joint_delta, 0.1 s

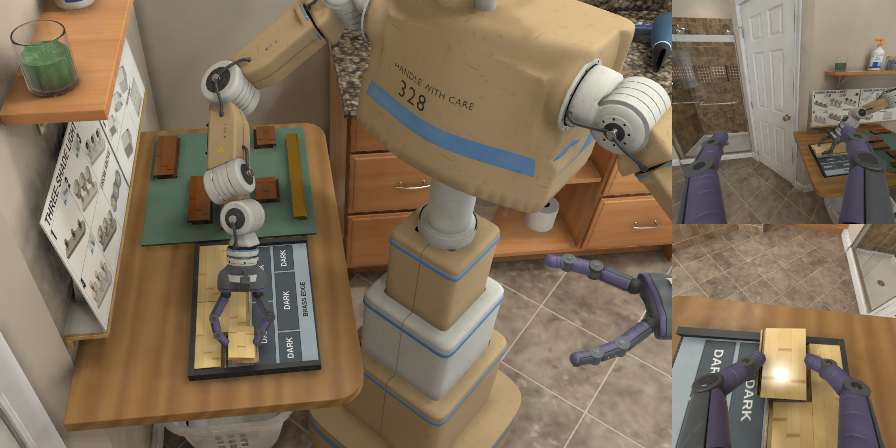R joints 53 30 -85 79 -27 -23 154, 498 -125 56, 47 39 -79, 74 -67 11, 43, tips 0 -29 146, 0 30 146. L joints -4 51 53 114 -75 32 155, 371 378 466, 65 -76 -7, -76 -65 2, 126, tips 0 75 146, 0 -74 147. Torso joints 653. Base. Camera 952 498 1119, -54 -46 -71, -66 75 1

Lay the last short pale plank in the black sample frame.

R500488500486502496498485t500524492i500465487 B500500500
